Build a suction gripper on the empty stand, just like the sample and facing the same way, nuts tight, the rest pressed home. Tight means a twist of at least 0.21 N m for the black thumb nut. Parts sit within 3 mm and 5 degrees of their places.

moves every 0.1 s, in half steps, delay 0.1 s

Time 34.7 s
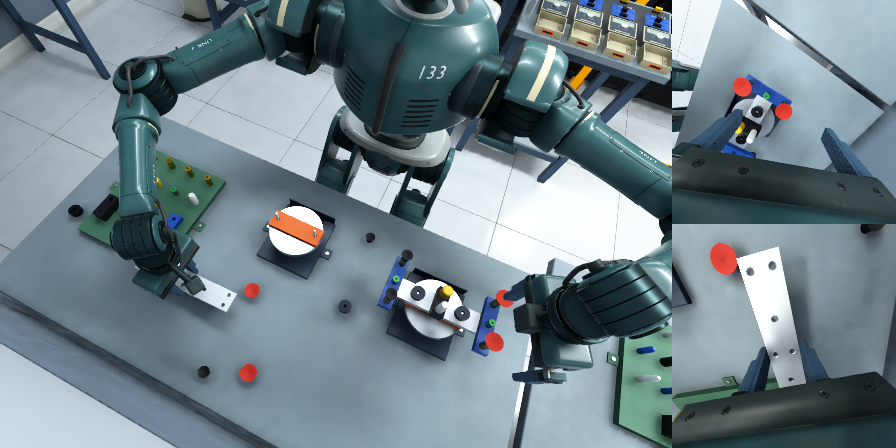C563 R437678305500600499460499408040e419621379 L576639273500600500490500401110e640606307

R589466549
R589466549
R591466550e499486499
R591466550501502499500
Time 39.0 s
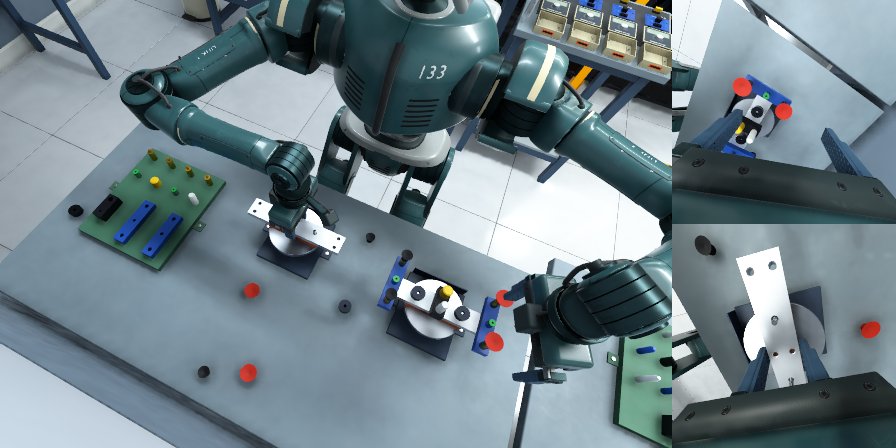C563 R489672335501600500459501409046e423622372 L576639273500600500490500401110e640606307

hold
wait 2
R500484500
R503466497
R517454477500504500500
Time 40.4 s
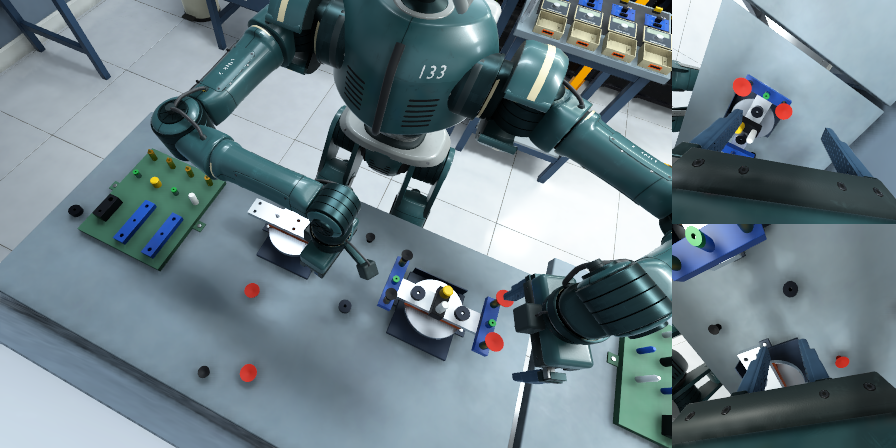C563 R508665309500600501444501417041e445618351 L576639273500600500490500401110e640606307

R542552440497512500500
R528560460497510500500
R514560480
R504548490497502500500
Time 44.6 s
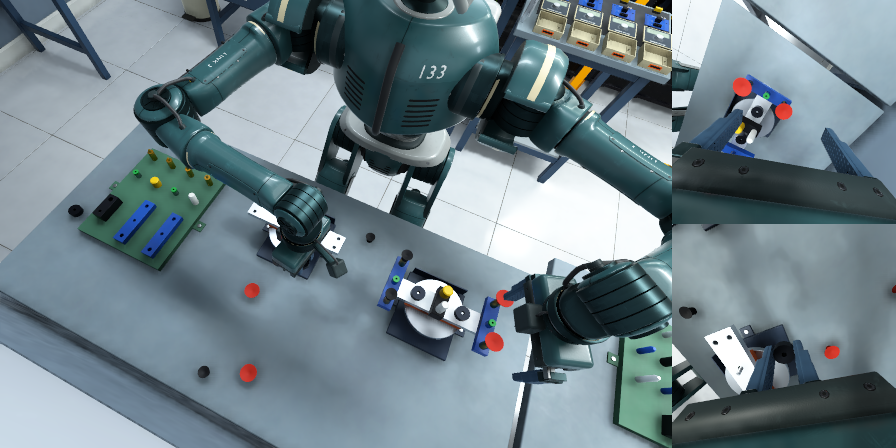C563 R492667314500600500448499415026e433618360 L576639273500600500490500401110e640606307

R453470588503490500500
R458476580501490501500
R467484565501492501500
R478498543503494500500
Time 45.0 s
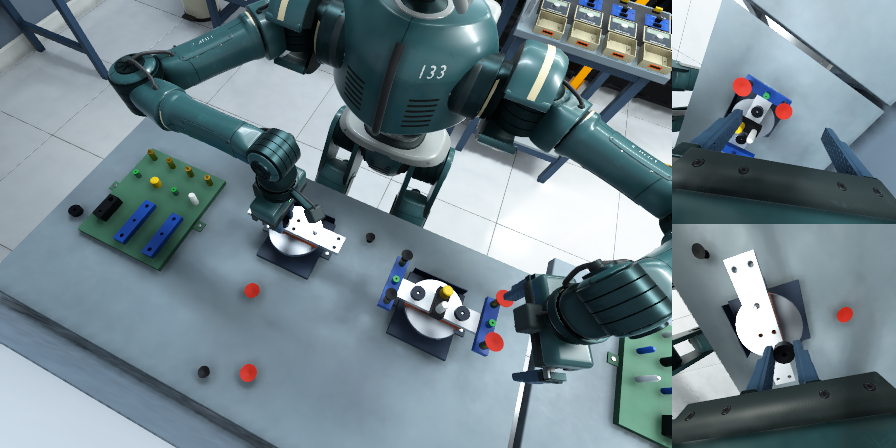C563 R482660333499600500455499411026e420615375 L576639273500600500490500401110e640606307

R489510523
R496516510
R499516501
R500510500
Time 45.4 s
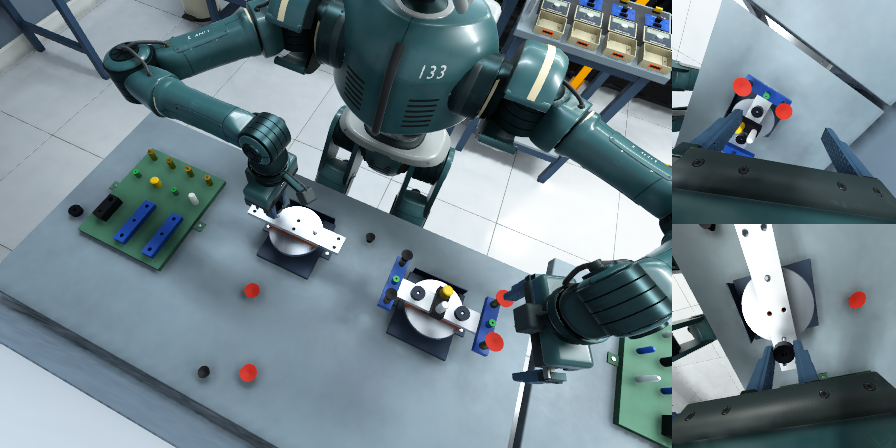C563 R479662339499600501457500410026e417615381 L576639273500600500490500401110e640606307

hold
hold
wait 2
R500502500
R501506499
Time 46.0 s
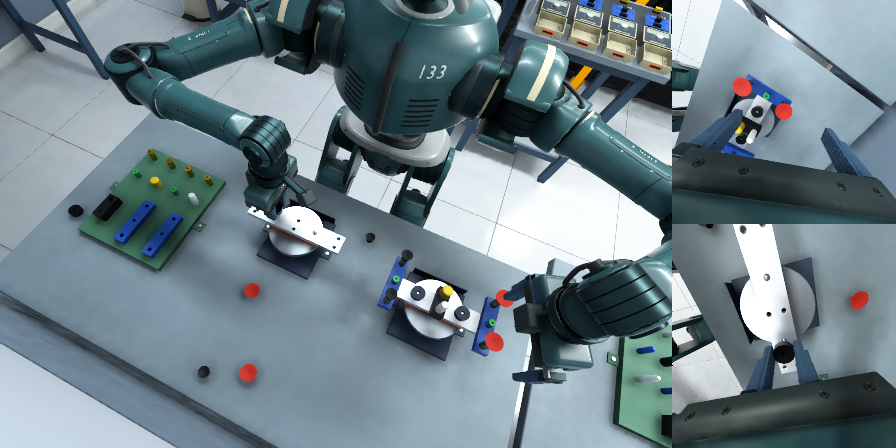C563 R479663339499600501457501410026e417616381 L576639273500600500490500401110e640606307

R501510499497500500500
R501512499
R500510500
R500510500
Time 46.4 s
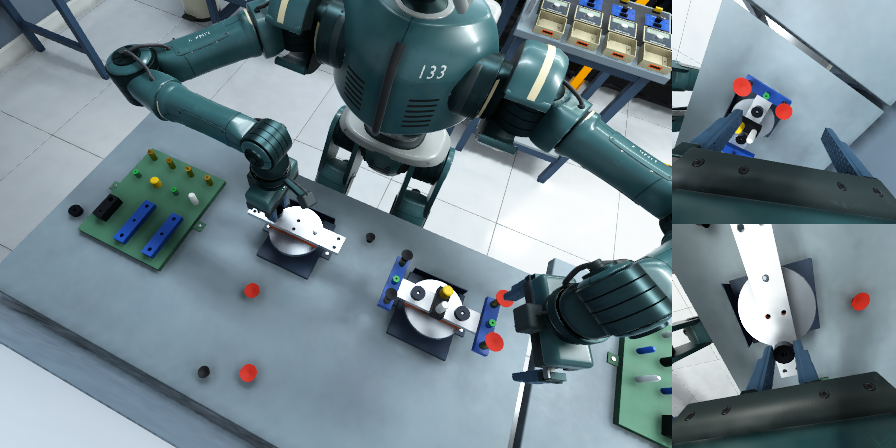C563 R479665339499600500457499410026e417617382 L576639273500600500490500401110e640606307

R500512500
R500512500
R500510500
R501510501
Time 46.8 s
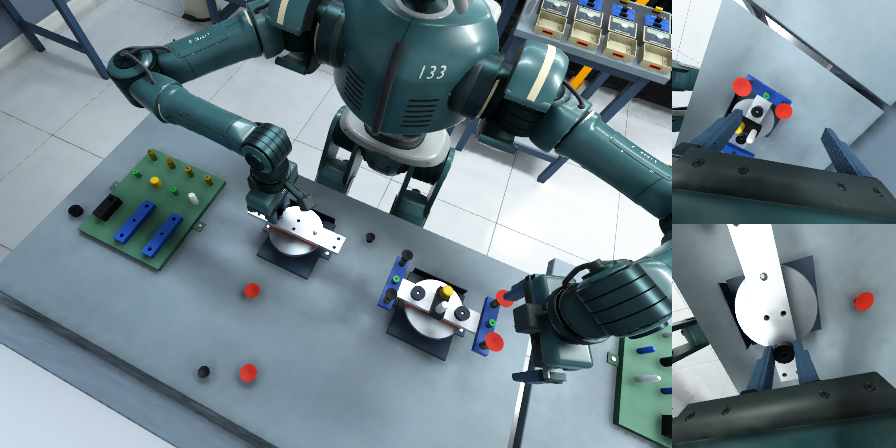C563 R479667339499600500457500410026e417618382 L576639273500600500490500401110e640606307

R501514501
R500500500
hold
hold
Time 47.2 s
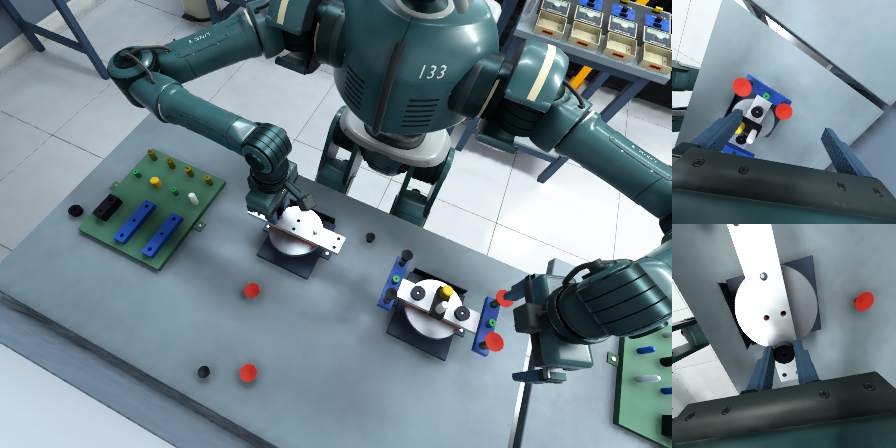C563 R479667339499600500457499410026e417619382 L576639273500600500490500401110e640606307

hold
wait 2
R503500500500540500500
R503500500499582499500
R503500500499596499500
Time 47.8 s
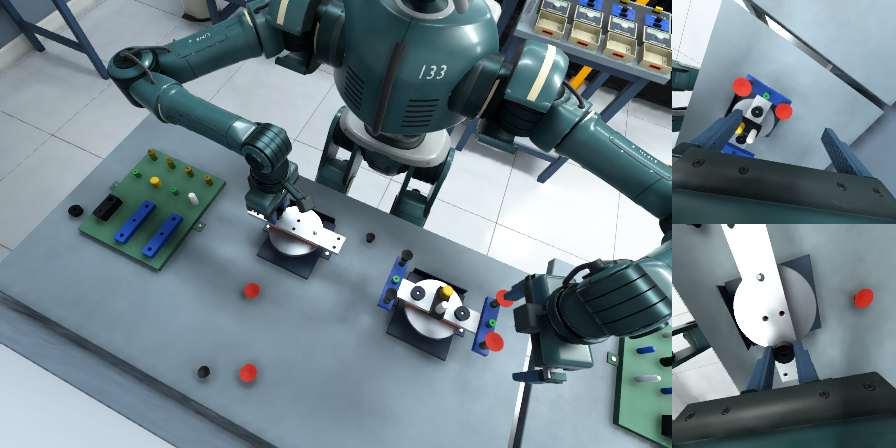C563 R479667339499600500447499415026e417619382 L576639273500600500490500401110e640606307

R503500500497598500500
R503500500497598500500
R503500500497598500500
R503500500497598500500e500500500
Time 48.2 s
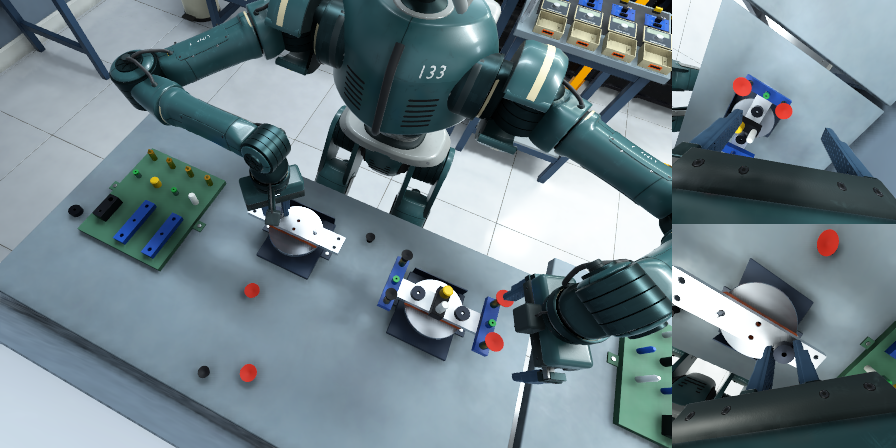C563 R479667339500600500404500473026e417621382 L576639273500600500490500401110e640606307

R503500500497598500500
R503500500499598501500
R503500500499598501500
R503500500497598500500
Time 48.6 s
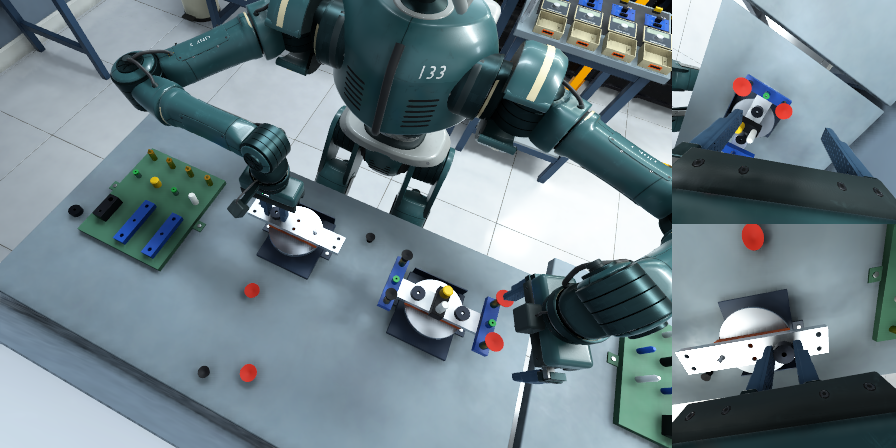C563 R479668339500600500411500545026e417621382 L576639273500600500490500401110e640606307

R503500500497596500500
R503500500497596500500
R503500500497598500500
R503500500497598500500
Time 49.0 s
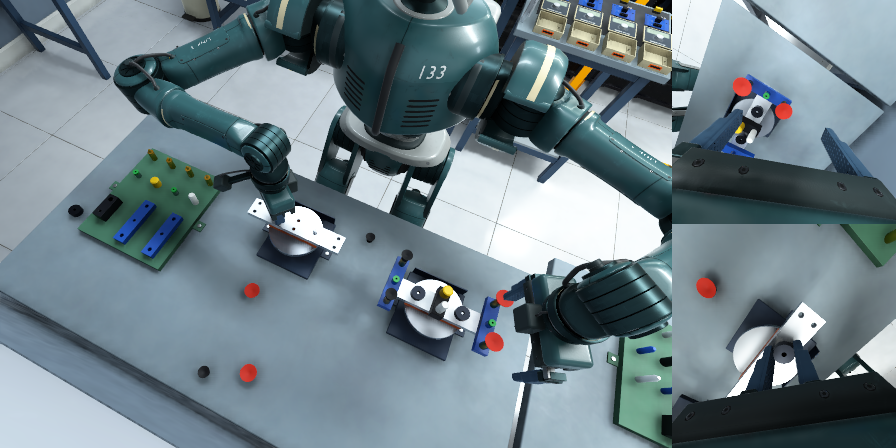C563 R479668339499600499464500593026e418623382 L576639273500600500490500401110e640606307

R503500500497588500510e501500499
R503500500497542500500
R503500500499486499500
R500500500500440500500
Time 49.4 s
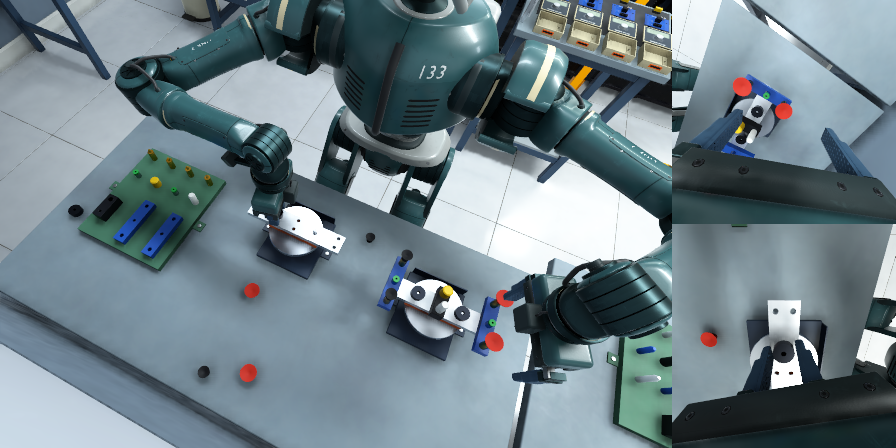C563 R479668339499600499519501598036e418624382 L576639273500600500490500401110e640606307

R499500499501410501500
R500500500503396500500
R500500500503396500500
R500500500501396499500
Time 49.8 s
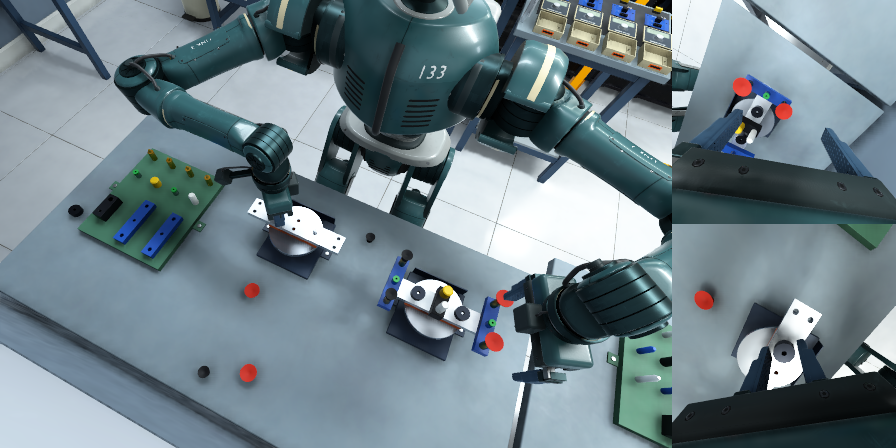C563 R479668339499600499460500592036e418623382 L576639273500600500490500401110e640606307

R500500500501396499500
R500500500503394500500
R500500500503394500500
R500500500501396499500e499490501
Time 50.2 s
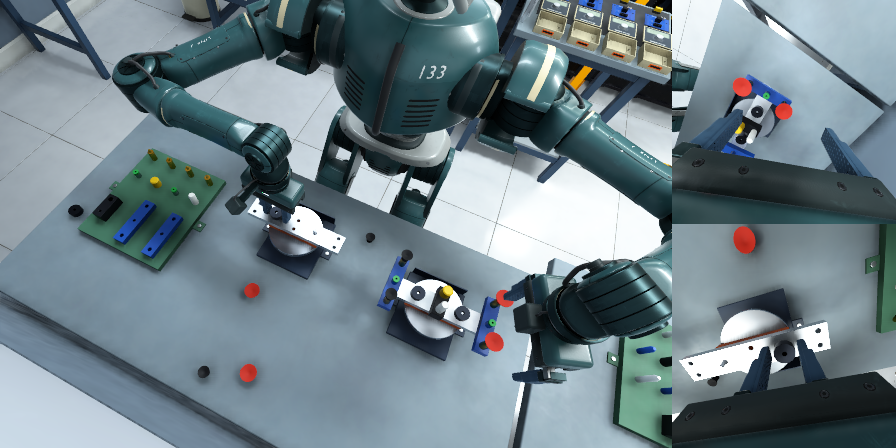C563 R479668339500600500407500536036e417622382 L576639273500600500490500401110e640606307

R500500500501396499500
R500500500501396501500
R500500500501396501500
R500500500503394500500
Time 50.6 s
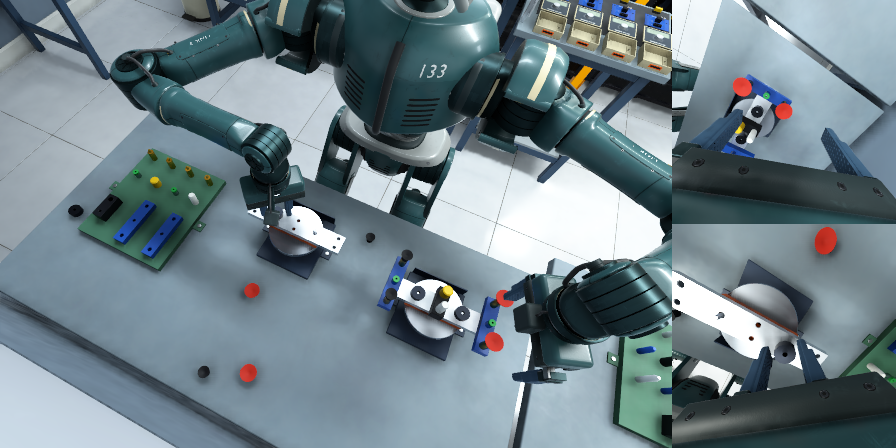C563 R479668339499600500409499458036e417620382 L576639273500600500490500401110e640606307

R500500500503394500500
R500500500501396499500
R500500500501396499500e499490501
R500500500503396500500
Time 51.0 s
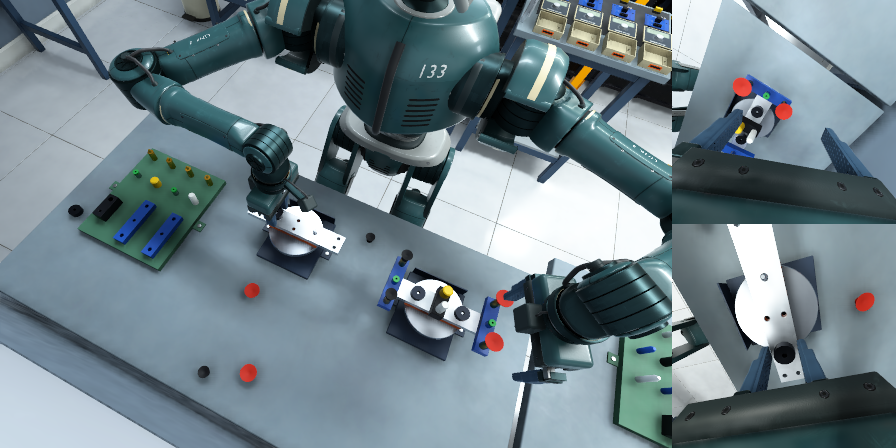C563 R479668339499600500467500406036e417619382 L576639273500600500490500401110e640606307

R500500500503396500500
R500500500503396500500
R500500500503396500500
R500500500501394499500
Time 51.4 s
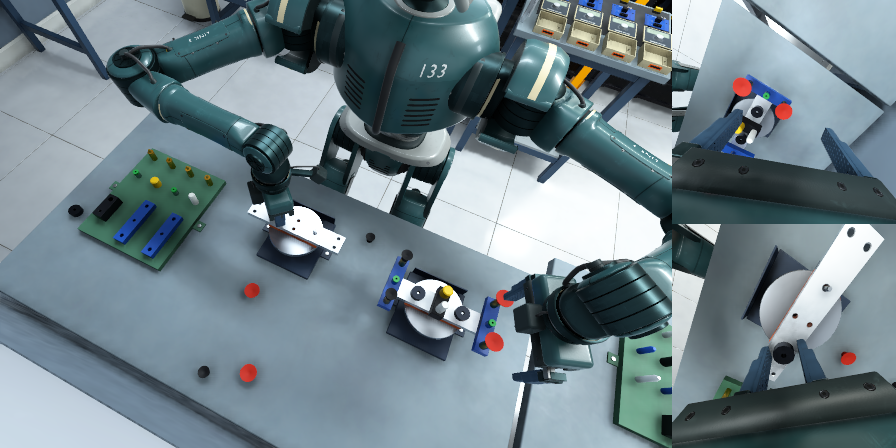C563 R479668339499600500544500410036e417618382 L576639273500600500490500401110e640605307

R500500500501394499500
R500500500503396500500
R500500500501410501479
R500500500500484500500e500494500
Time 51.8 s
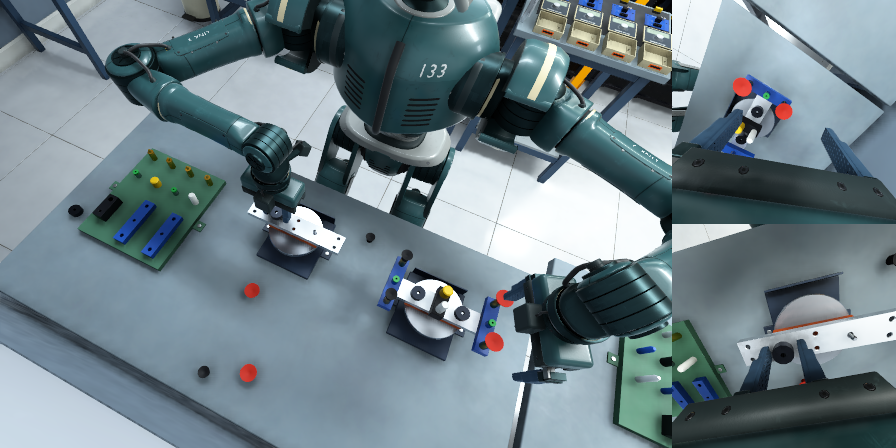C563 R479668339499600500595501469036e417617382 L576639273500600500490500401110e640605307

R500500500500566500500
R500500500497602500500
R500500500497606500500
R503500500499608499500
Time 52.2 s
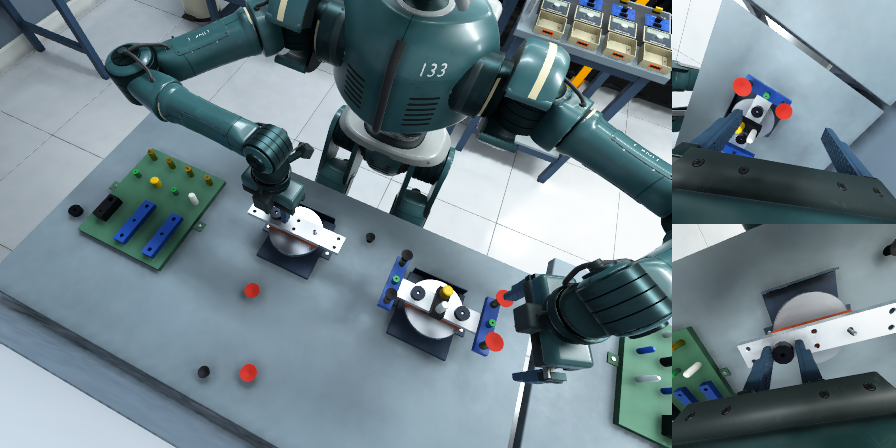C563 R479668339498600500583501444028e417617382 L576639273500600500490500401110e640605307

R503500500497608500500e499498499
R503500500497608500500
R503500500497608500500
R503500500497606500500
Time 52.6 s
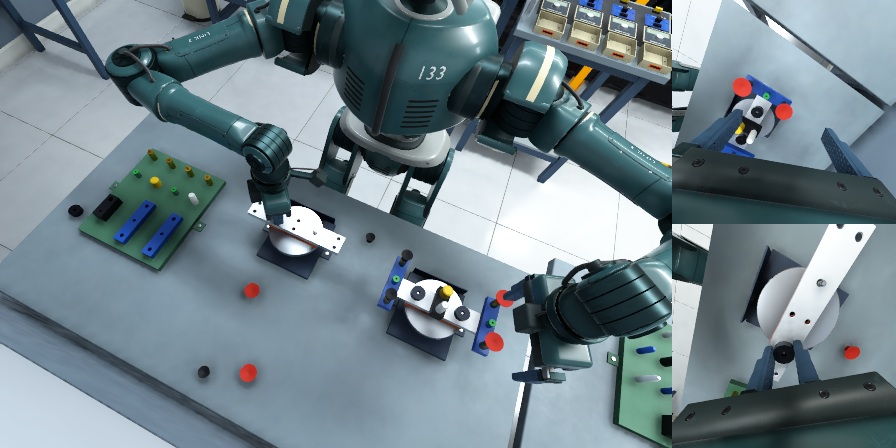C563 R479668339499600500516500401026e417617382 L576639273500600500490500401110e640606307

R503500500497608500500
R503500500496608499500
R503500500496608499500
R503498500496608501500
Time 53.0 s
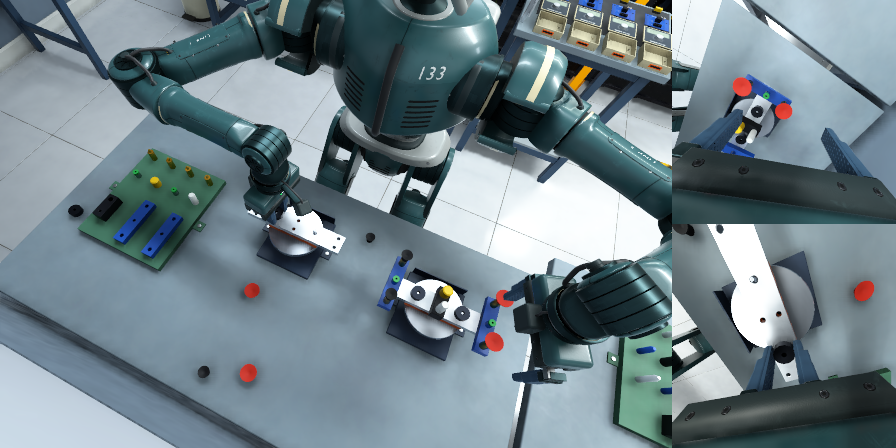C563 R479668339500600501439500421026e417619382 L576639273500600500490500401110e640606307

R503498500496608501500
R503498500496606501500
R503498500497606500500e499498501
R503498500497608500500
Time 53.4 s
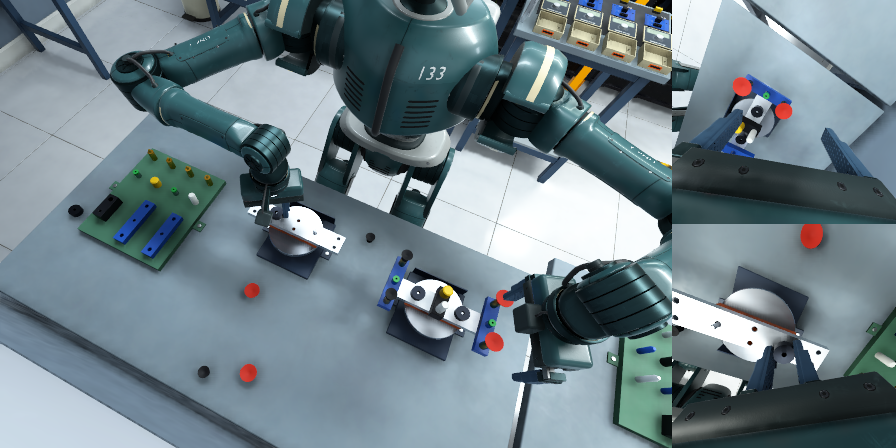C563 R479668339500600500400500491026e417621382 L576639273500600500490500401110e640606307

R503498500496608501500
R503498500497608503500
R503498500499608501500
R503498500497608500500
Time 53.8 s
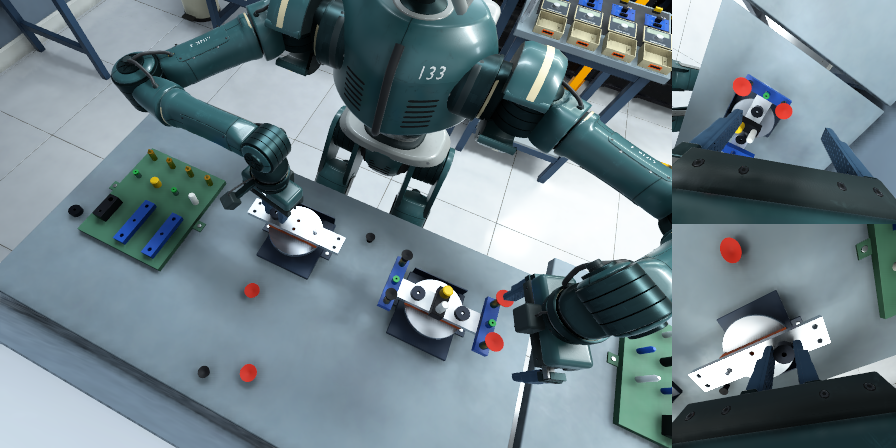C563 R479668339499600499426500567026e417622382 L576639273500600500490500401110e640606307

R503498500497608500500
R503498500497606500500
R503498500497600500500
R503498500497562500500
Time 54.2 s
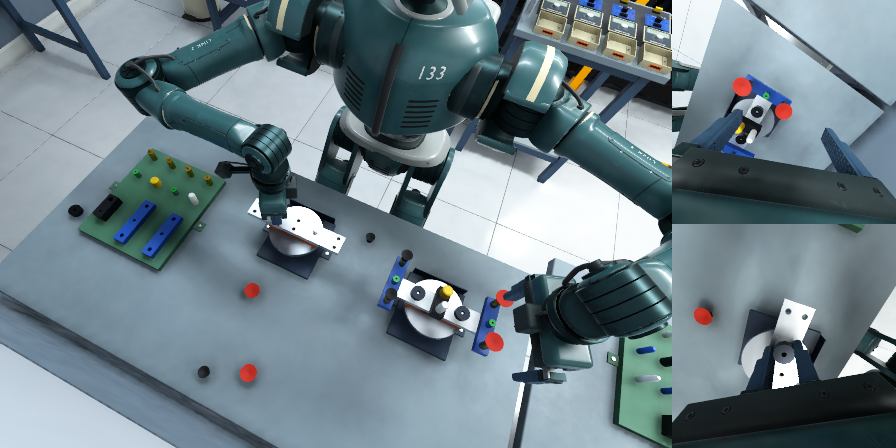C563 R479668339499600500498500600026e418624382 L576639273500600500490500401110e640606307

R503498500497522500500
hold
hold
R503500500499484499510
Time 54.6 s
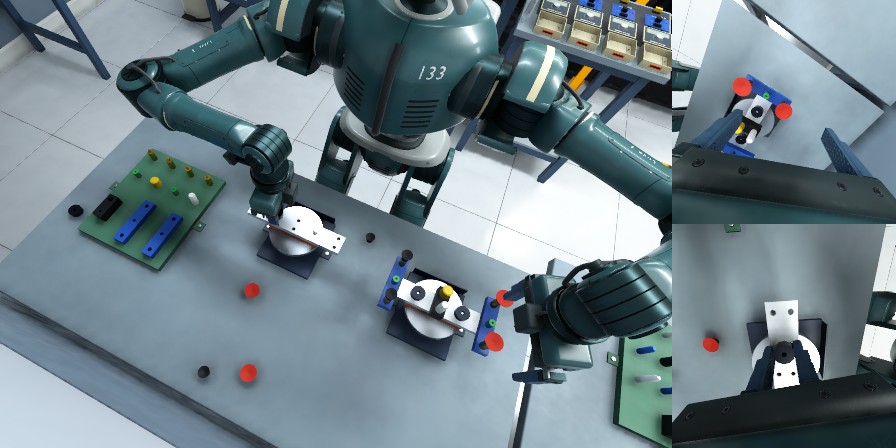C563 R479668339499600500526500597026e418625382 L576639273500600500490500401110e640606307

R503500500499462499500
R500500500500434500500e500490500
R499500499503408500500
R500500500501398499500
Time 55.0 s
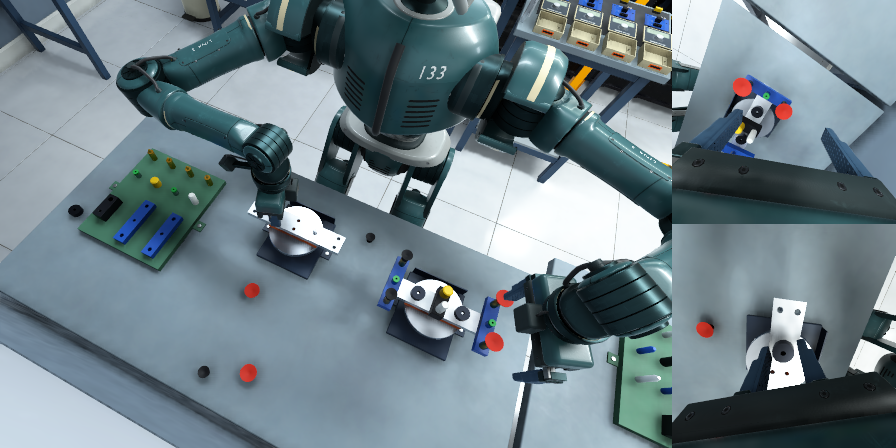C563 R479668339499600499498501600036e418624382 L576639273500600500490500401110e640606307

R500500500501396499500
R500500500503394500500
R500500500503396500500
R500500500501396499500
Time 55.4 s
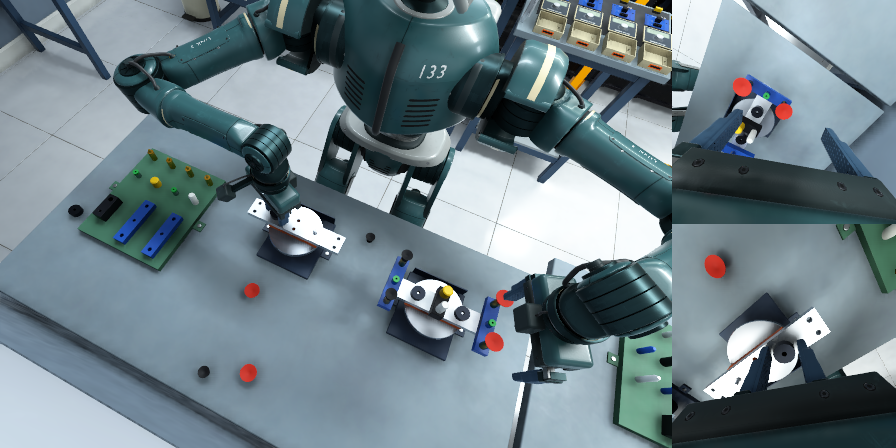C563 R479668339500600500421500562036e418622382 L576639273500600500490500401110e640606307

R500500500501396499500e496486501
R500500500503396500500
R500498500503394500500
R500500500503394500500
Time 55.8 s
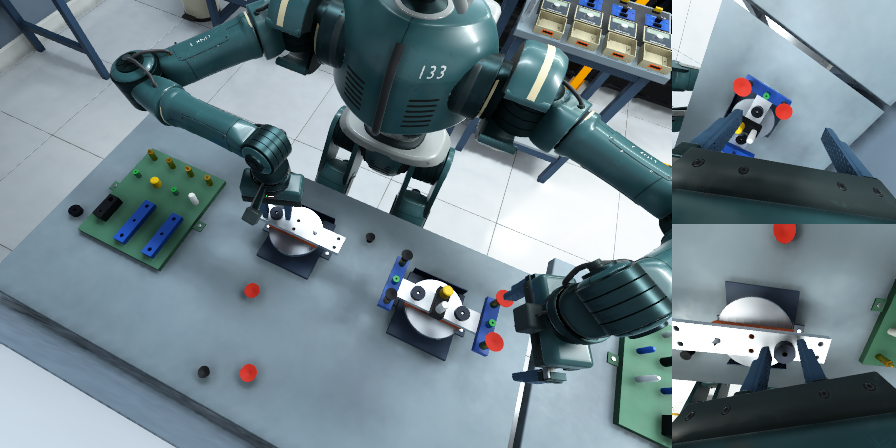C563 R479668339500600500400500497036e417620382 L576639273500600500490500401110e640606307

R500500500501396499500
R500500500501396499500
R500500500503396500500
R500500500503396500500
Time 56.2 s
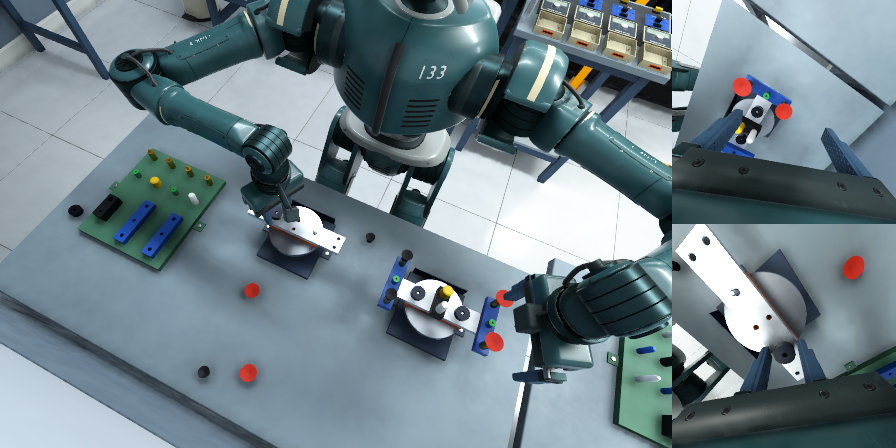C563 R479668339499600500432500426036e417619382 L576639273500600500490500401110e640606307

R500500500503396500500
R500500500503396500500
R500500500503394500500
R500500500504394499500e497486500
